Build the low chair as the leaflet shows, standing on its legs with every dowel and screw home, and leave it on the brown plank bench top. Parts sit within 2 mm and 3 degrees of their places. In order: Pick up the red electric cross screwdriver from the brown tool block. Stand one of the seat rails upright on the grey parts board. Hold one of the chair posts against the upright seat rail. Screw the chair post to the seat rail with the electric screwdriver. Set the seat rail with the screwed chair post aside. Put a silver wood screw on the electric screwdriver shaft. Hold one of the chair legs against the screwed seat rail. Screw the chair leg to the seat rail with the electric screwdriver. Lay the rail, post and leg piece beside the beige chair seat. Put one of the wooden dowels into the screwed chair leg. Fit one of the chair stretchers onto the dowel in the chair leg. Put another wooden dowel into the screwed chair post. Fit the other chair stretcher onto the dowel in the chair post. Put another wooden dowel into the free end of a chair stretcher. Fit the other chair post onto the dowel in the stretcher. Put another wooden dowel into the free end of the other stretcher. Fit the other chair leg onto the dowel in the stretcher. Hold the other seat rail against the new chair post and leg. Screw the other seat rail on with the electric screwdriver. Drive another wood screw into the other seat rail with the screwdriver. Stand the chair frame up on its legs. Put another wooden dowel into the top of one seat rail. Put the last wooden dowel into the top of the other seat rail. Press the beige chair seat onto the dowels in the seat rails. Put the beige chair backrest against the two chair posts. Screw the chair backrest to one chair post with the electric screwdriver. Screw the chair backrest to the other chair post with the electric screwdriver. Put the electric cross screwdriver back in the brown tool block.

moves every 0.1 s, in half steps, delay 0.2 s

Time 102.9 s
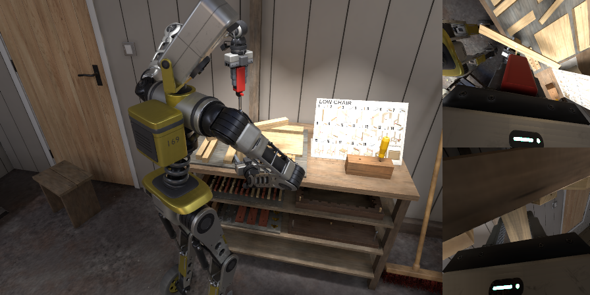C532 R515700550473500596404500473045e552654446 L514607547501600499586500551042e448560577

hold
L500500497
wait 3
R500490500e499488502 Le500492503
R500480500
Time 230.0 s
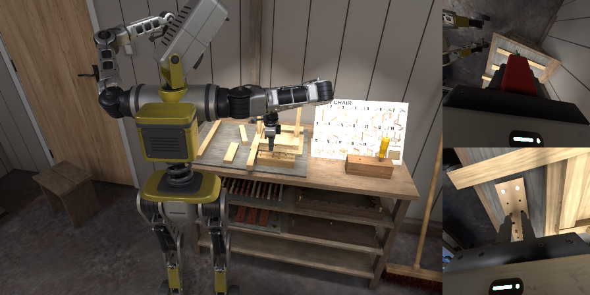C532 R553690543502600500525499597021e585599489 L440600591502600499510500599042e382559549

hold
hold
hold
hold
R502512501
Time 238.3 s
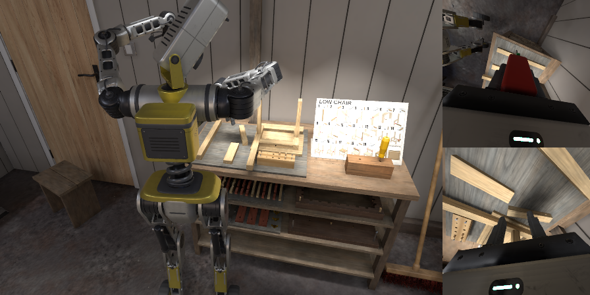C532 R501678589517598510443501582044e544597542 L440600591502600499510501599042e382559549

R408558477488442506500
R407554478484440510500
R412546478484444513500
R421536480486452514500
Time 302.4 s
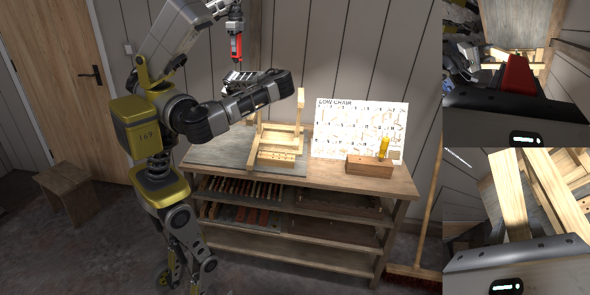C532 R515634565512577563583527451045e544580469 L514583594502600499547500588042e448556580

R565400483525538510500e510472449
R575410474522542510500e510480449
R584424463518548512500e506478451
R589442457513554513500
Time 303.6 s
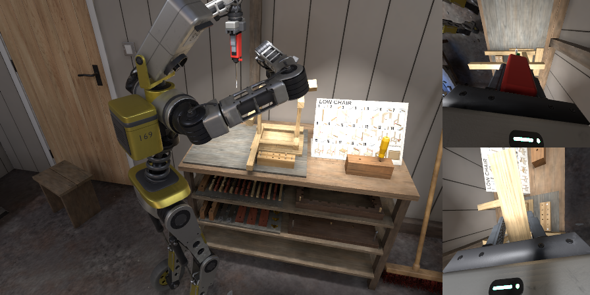C532 R570614536550584523478537410045e548573451 L514583594502600499547500588042e448556580

R567568449469542526500
R562558455470536522500
R548536467477522515500
R532514480488512508500
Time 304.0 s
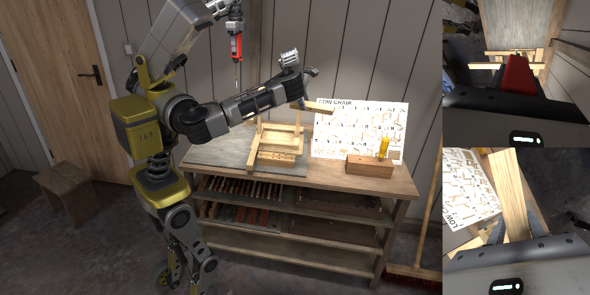C532 R586629524532594487445507417045e547580462 L514583594502600499547500588042e448556580

R517502488
R505500497498502499500
hold
hold
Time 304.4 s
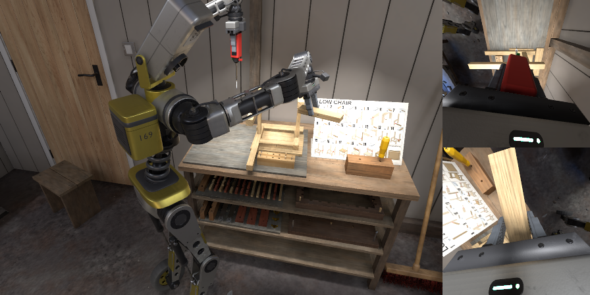C532 R590632521527594480440500420045e546582466 L514583594502600499547500588042e448556580

R500498500
B500500508
B500500523
R497498503 B500500539
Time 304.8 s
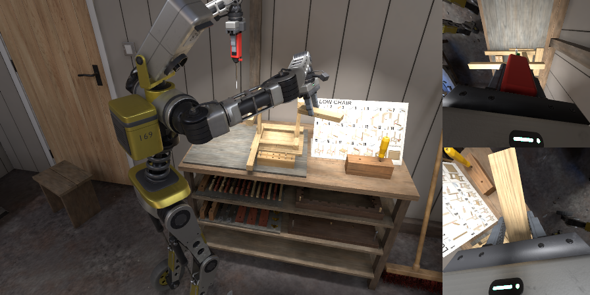C532 R590632524528594480441500419045e546582467 L512583595502600500545500589042e447556580

L495498503 B500500552
R497498503 B500500562
B500500567
R497500500500498500500 B500500567
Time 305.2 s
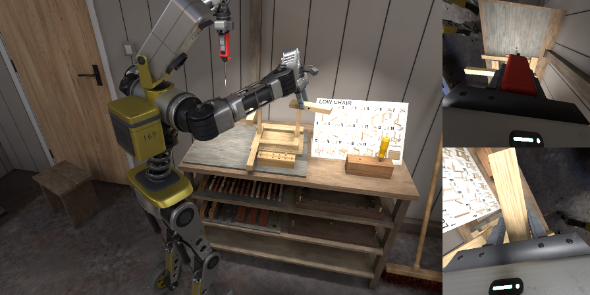C532 R581631546530594484453500412045e546582484 L494583605502600500532500595042e431556581

B500500563
B500500555
B500500544
R504498498 B500500530
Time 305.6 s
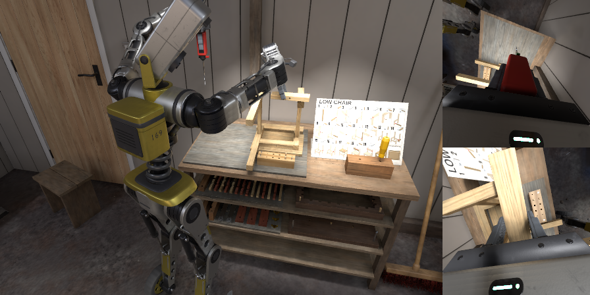C532 R564631572533594490472500404045e542582505 L468583614502600500514500599042e411556578

B500500513
R504500495 L504498498
hold
R501500498500502500500
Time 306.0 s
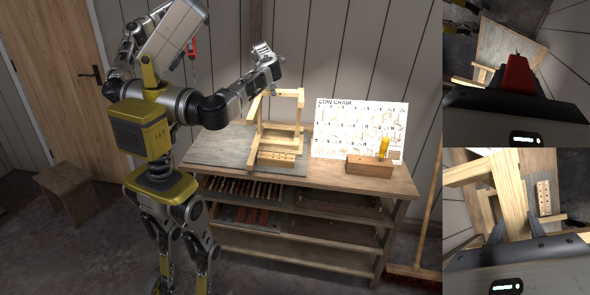C532 R559631579533594492477500403045e541582511 L460583615502600500508500600042e405556576

hold
hold
hold
hold
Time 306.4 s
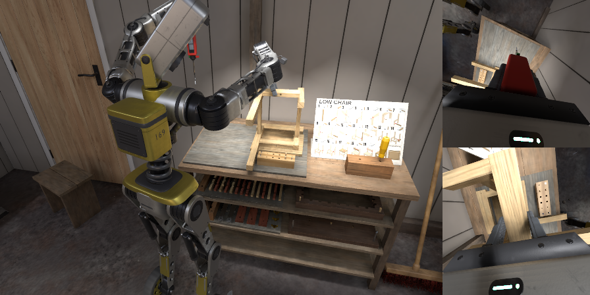C532 R560632579533594492476500403045e541582511 L461583615502600500508500600042e406556576

R498504499 L504502498502510494500
R498510499 L510508498504524485500
R498514499 L515520497509542476500
R498512499 L522532495515556469500
R498506499 L526542493521562465500
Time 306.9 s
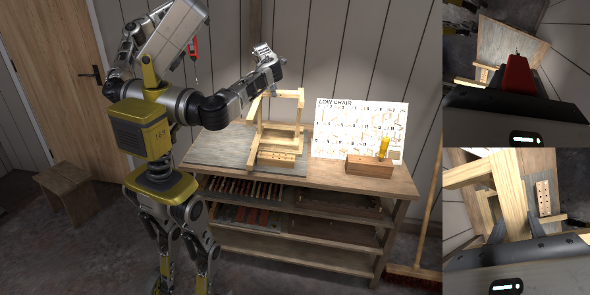C532 R559633578533594492476500403045e541583511 L462585615510600502521496598042e399558578

L525546492525564463500
R500500500 L526546490529564462500
L526548487532562461500
L524550486534560461500
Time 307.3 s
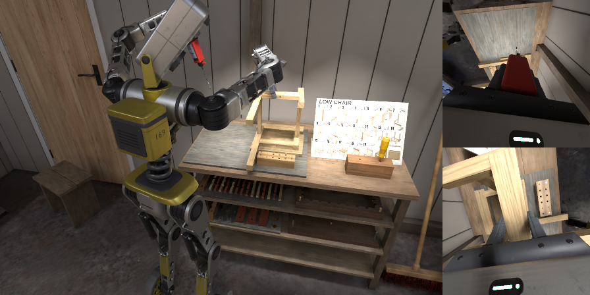C532 R559635578533594492476500403045e541583511 L468595613538592507558470575042e382569582

L524550486538560459500
L523550485540556458500
L521552484543554457500
L520552482544550456500
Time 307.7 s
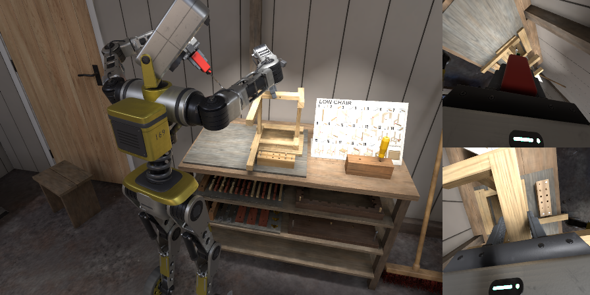C532 R559635578533594492476500403045e541583511 L474606610567574506569435532042e369584583

L518552481544546456500
L515550481543542457500
L514546483541536459500
L514546483540532460500
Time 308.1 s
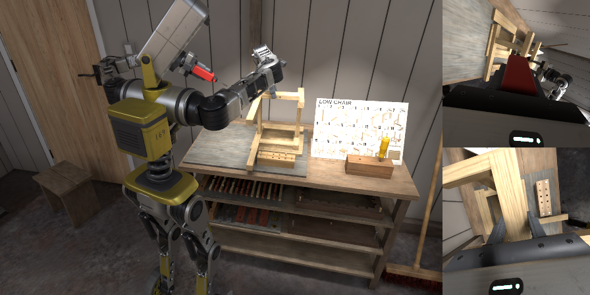C532 R559635578533594492476500403045e541583511 L478618606588548497547413484042e362601582

L514548480540528460500
L512552479541526459500
L510558478541524459500
L512562476538520459500
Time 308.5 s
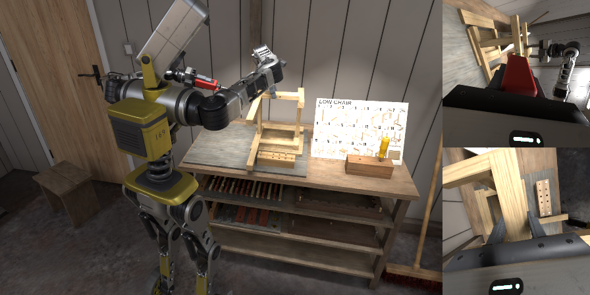C532 R559635578533594492476500403045e541583511 L481629602596522485512414451042e363620578

L511552480526512472500
L509538486514506486500
L505516491
L501504496
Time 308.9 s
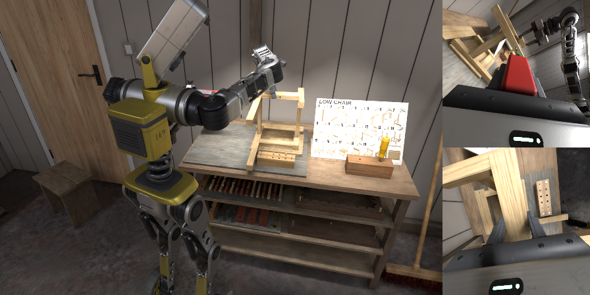C532 R559635578533594492476500403045e541583511 L483641598597502476485428433042e369637572

hold
hold
hold
hold
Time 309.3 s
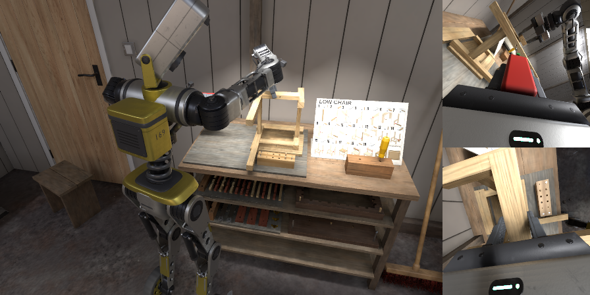C532 R559635578533594492476500403045e541583511 L483643597597502475484429431042e369637572

R498504499500500497500
R496508499499502494500
R496510499498502493500
R496510502498500493500
R493508502
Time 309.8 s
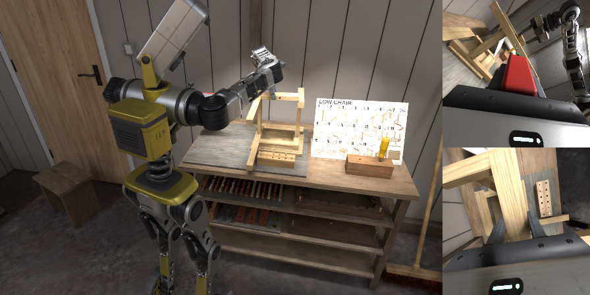C532 R559636578536593491476500403045e541584511 L483642597597502475484429431042e369637572

R492504501500500500500
R496508499502500504500
R498514499502500507500
R500518500502500507500
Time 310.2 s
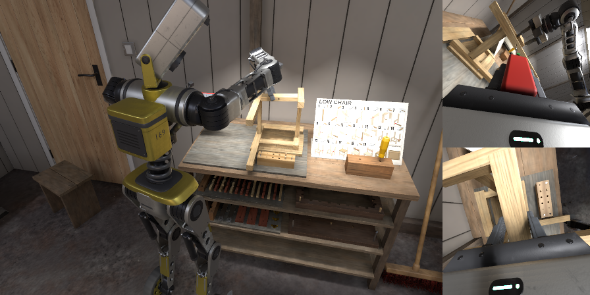C532 R557638579537593491476500403045e541585511 L483642597597502475484429431042e369637572

R500520500
R500516500500500503500
R500512500
hold
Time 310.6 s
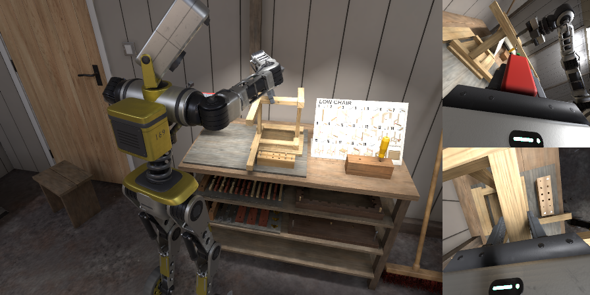C532 R558642579533594492476500403045e542587511 L483642597597502475484429431042e369637572

hold
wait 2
R502500501
hold
hold
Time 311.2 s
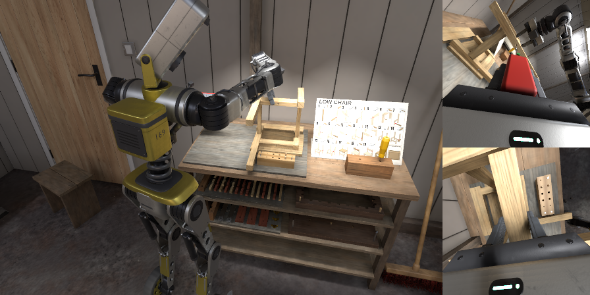C532 R558643579533594492476500403045e541587511 L483642597597502475484429431042e369637572

hold
L507498501
L516498503501502498500
L520496504
L519496502500502500500
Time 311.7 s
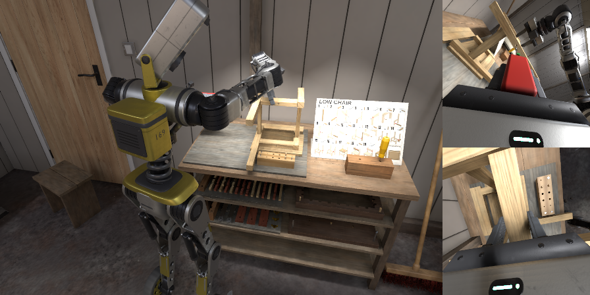C532 R558643579533594492476500403045e541587511 L484642597597502475483429431042e371637573

L516498500
L516498500
L515498497
L515498494
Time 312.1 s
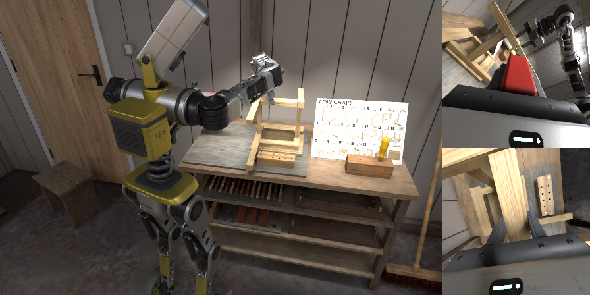C532 R558643579533594492476500403045e541587511 L488642598596502473482429431042e375638574

L515498494501500498500
L517498495
L518500494
L518500494
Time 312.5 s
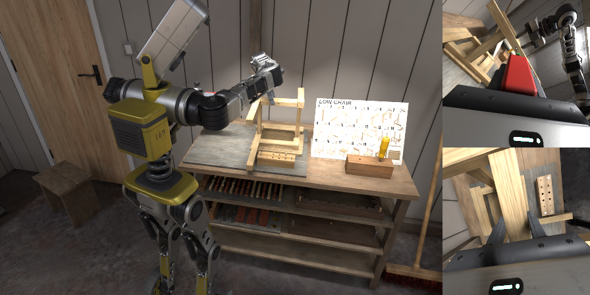C532 R558643579533594492476500403045e541587511 L492642597596501473482430431042e378638574

L517500495
L517498495
L514498496
R497498500 L513498497
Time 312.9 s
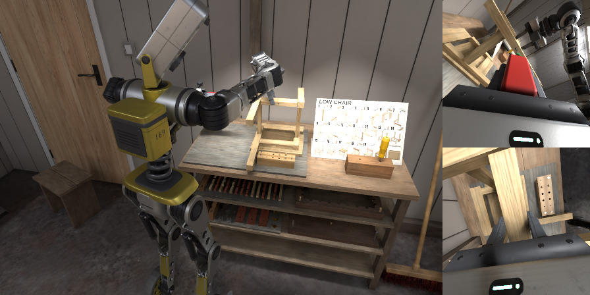C532 R558643579533594492476500403045e541587511 L496642596596501473482430431042e381639575

R494498501 L511498496
R493498502 L510498498
L508498496
hold
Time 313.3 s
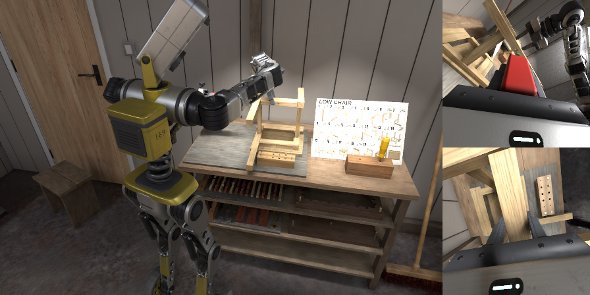C532 R558643579533594492475500403045e541587511 L498642595596501474482430431042e382639575

hold
R487500503 L509496495
R485500503 L513496493
R481500505 L515496491
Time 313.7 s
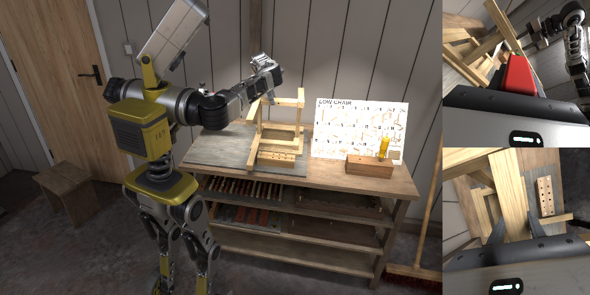C532 R558643579534594492475500403045e541587511 L498643595596502474482430431042e382639575

R478500505 L518496491
R477500507 L520496491
L522496489
R475500508
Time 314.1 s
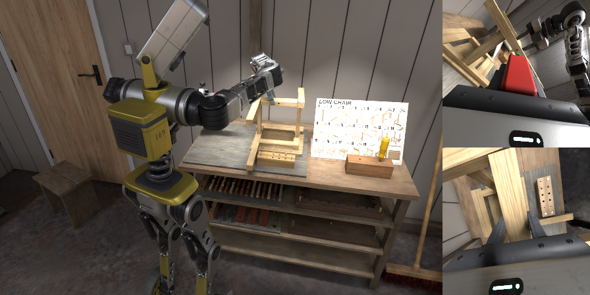C532 R558643579535593491474501403045e541587511 L499643596596502474483429431042e383639575

L520496488
hold
L520496488
L520494488
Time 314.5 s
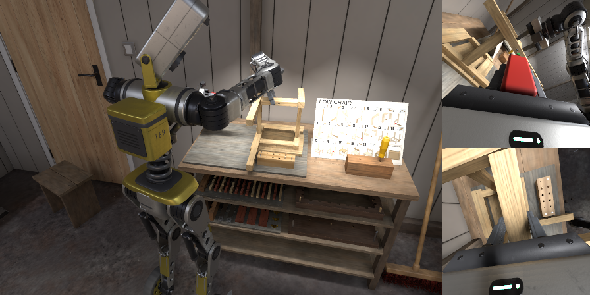C532 R558643579535593491474501404045e541587511 L499643596596502474483429431042e383639575

L520494488
hold
L520496488
hold
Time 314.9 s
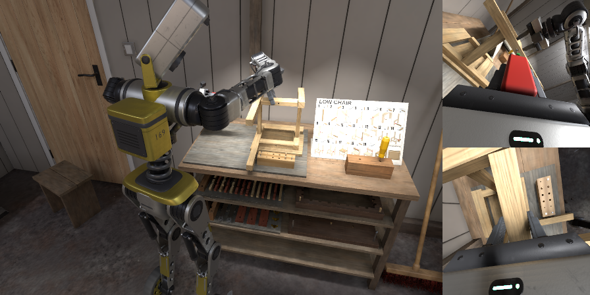C532 R558643579535593491474501404045e541587511 L500643595596502474483429431042e383639575

L520496488
hold
hold
L520496488
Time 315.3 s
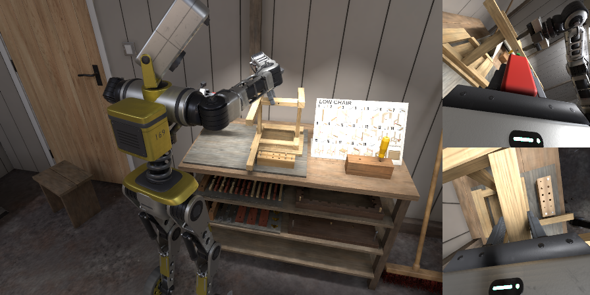C532 R558643579535593491474501404045e541587511 L500643595596502474483429431042e384639575

hold
hold
L520496488
hold
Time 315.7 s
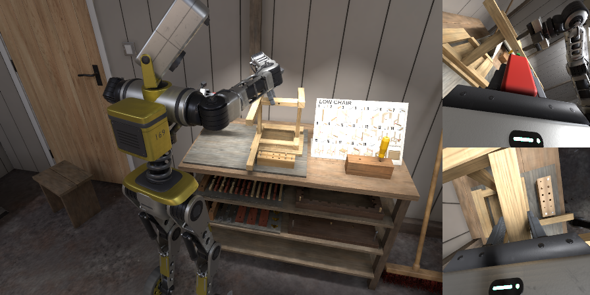C532 R558643579535593491474501404045e541587511 L500643595597502474483429432042e384639575

hold
hold
hold
L520496488
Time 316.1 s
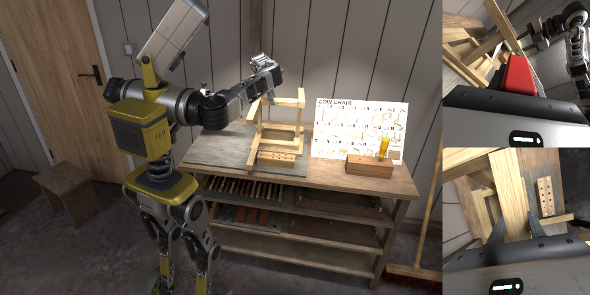C532 R558643579535593491474501404045e541587511 L501643595596502474483429432042e384639575

L523496488
L523496488
R474500507
L521496486
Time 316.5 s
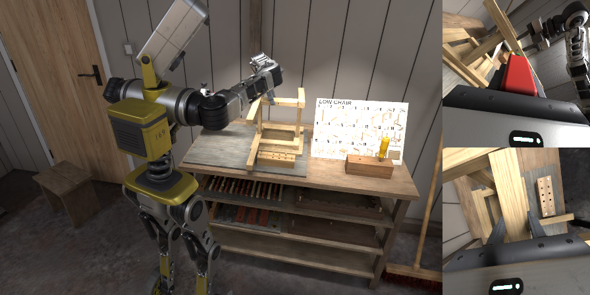C532 R558643579535593491474501404045e541587511 L501643595597502474483429432042e385639575

hold
L521496486
hold
L521496486
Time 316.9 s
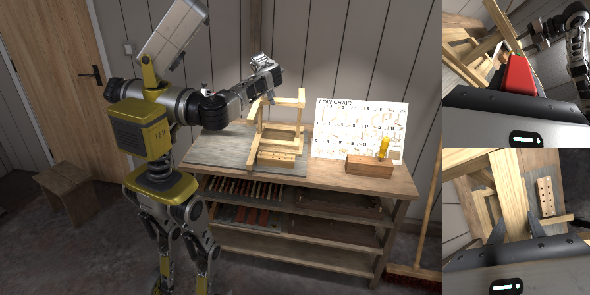C532 R558643579536593491473501404045e541587511 L501643595597502474483429432042e385639575

hold
L521496486
L521496486
L521496486
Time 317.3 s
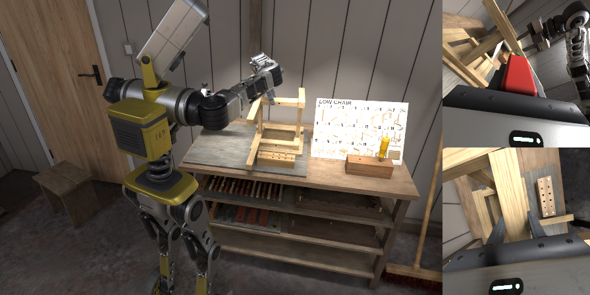C532 R558643579536593491473501404045e541587511 L502643595597501474483429432042e385639575

L521496486
hold
L521496486
R471502507 L524496486
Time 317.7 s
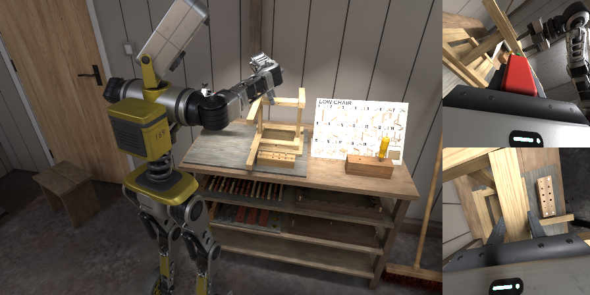C532 R558643579536593492473502404045e541587511 L502643595597501474483429432042e385639576

R468502508 L527496486
hold
L527496483
hold
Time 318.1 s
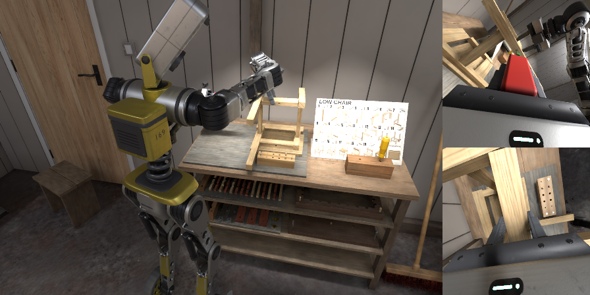C532 R558643579536593492473502404045e541587511 L503643595596501474483429432042e386639576

hold
hold
hold
hold
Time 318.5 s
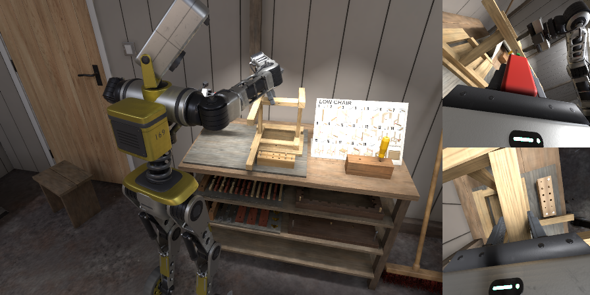C532 R558643579536593492473502404045e541587511 L503643595597501474483429432042e386639576

hold
R468498508 L525496485
R467500506 L528496484
R465500508 L528496484
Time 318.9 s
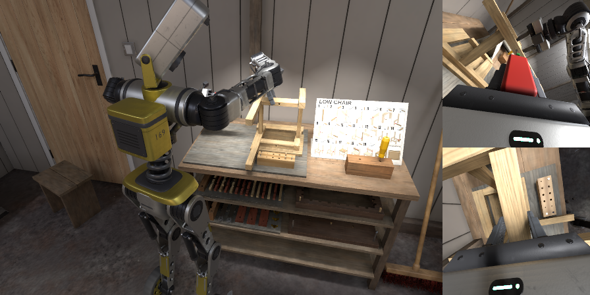C532 R558643579536593492473502404045e541587512 L503643595597501474483429432042e386640576

hold
hold
R465498508
hold
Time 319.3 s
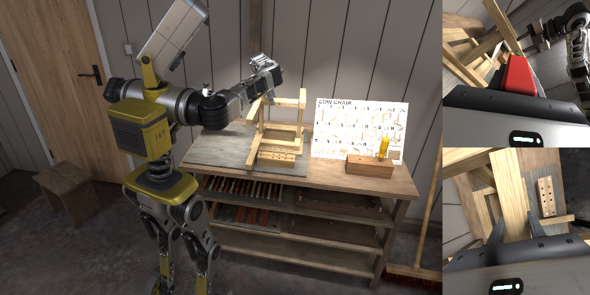C532 R558643579536593492473502404045e541587511 L504643595596501474483428433042e387639576

hold
R475498505 L516496487
R485498503 L506496489
R490498500 L502496491
R494498501 L497498495
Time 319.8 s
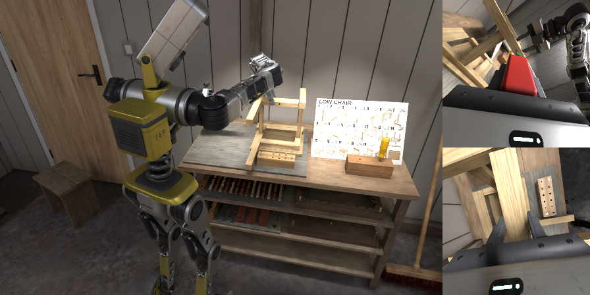C532 R558643579535593492474501403045e541587511 L504643594597501474483429432042e386639576

R494498501 L491498498
L482498500
L465498505e473490501
L454498512
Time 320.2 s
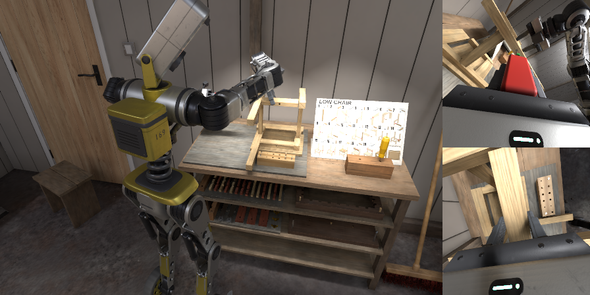C532 R558643579534594492475501403045e541587511 L502642594597501474483430431042e384639575

L446498513
L443498513
L454498512
L471498507
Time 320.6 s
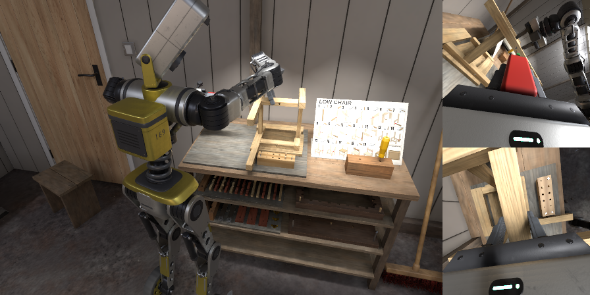C532 R558643579534594492475501403045e541587511 L492642596596501473482430431042e375637574

L487498503
hold
hold
R498488499 L487488503500498497500
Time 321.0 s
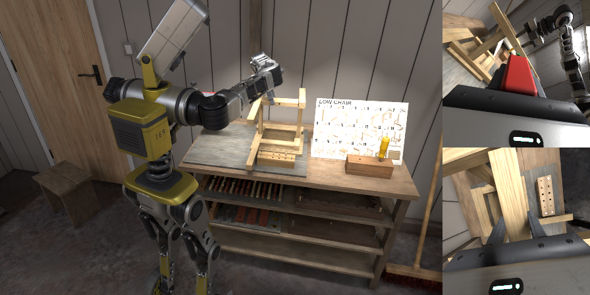C532 R558643579534594492475501403045e541587511 L486642598596501473482430431042e373637574

R498478499 L474476507500494490500
R498464499 L456456510500486474500
R500456500 L440438513500476459500
R500448500 L426426518499470450500
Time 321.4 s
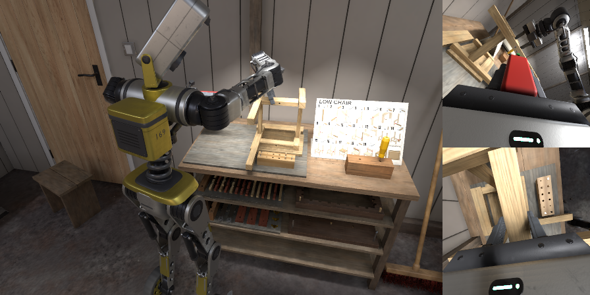C532 R557641579532594492476499403045e541586511 L483639599597496477480431430042e368638570

R497444500501496498500 L417422520499470450500
R490448500500482500500 L412422519496478461500
R482454500500466500500 L412424516496486473500
R472466500499454502500 L412428513498498493500
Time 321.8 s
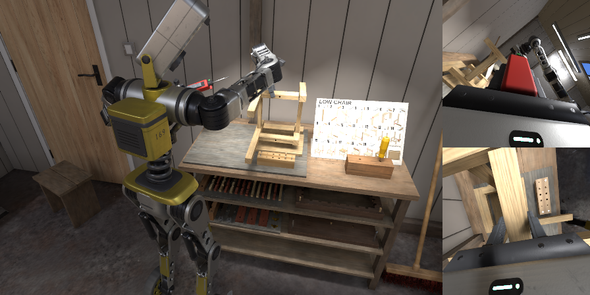C532 R557631579532594492479499402045e541581511 L466623604593463498473438426042e359647557

R469474500499450502500 L413434512498510512500
R466484501502448501500 L416440509499522530500
R466488501502448501500 L419446504502530542500
R466490501502448501500 L425450503505532548500
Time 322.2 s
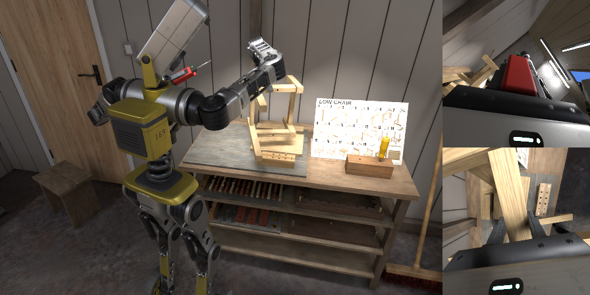C532 R551626579531595503515498401045e544578505 L447609607593463497473436428042e343630557

R464492499500450503500 L432460504505528548500
R460494501502450504500 L447470505502518533500
R460496501503448503500 L463478504500508516500
R462496500503448503500 L480488502501504506500
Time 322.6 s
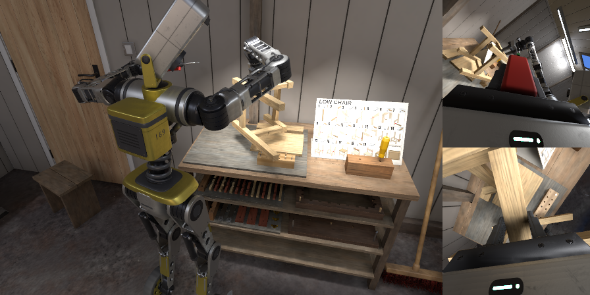C532 R543625580525595517557500418045e548578501 L430599608597498475481430431042e338610561

R460496498505450504500 L494496501500502503500
R457498499505450504500
R457498499505448504500
R457498496505448504500
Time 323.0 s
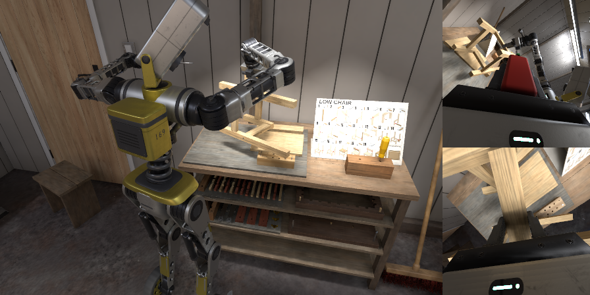C532 R534625580514595527585503447045e551580498 L428597608596501473482429432042e339609562

R457498496505448504500 L498498499
R457500496505448504500
R456502497503448505500e504506495
R455500495503450505500e503504497
